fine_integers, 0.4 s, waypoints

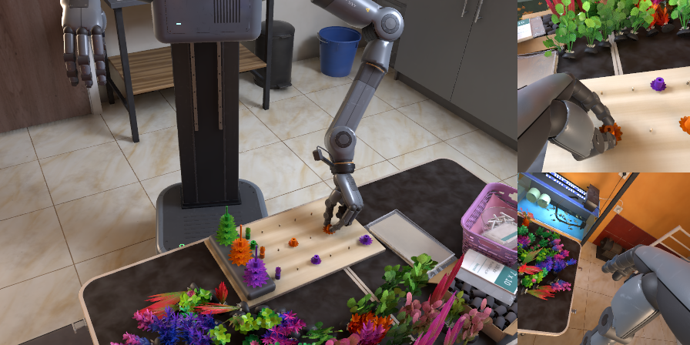R 500 -234 515, 0 0 -100, 100 0 0, 96, tips 17 -13 122, 29 106 123, 6 107 125, -18 107 121. L 481 283 33, 16 -43 -89, -81 -57 13, 0, tips 16 -34 124, 24 -57 125, 6 -44 71, -13 -40 63. Camera 1417 -81 929, -79 14 -60, 15 99 3
49987,-23417,51466,-22214,-22213,5,9600,1686,-1270,12194,2906,10596,12349,560,10700,12461,-1797,10679,12108,48129,28314,3302,24742,-12444,4897,29,1559,-3373,12356,2442,-5734,12480,560,-4369,7146,-1317,-4018,6349

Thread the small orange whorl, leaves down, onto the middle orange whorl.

50020,-23394,51468,-22209,-22217,13,9600,1682,-1267,12195,2905,10594,12350,560,10697,12462,-1797,10676,12109,48389,27396,7265,24747,-12440,4892,0,1865,-3917,12241,2445,-5367,12385,560,-4376,6641,-1321,-4122,5945
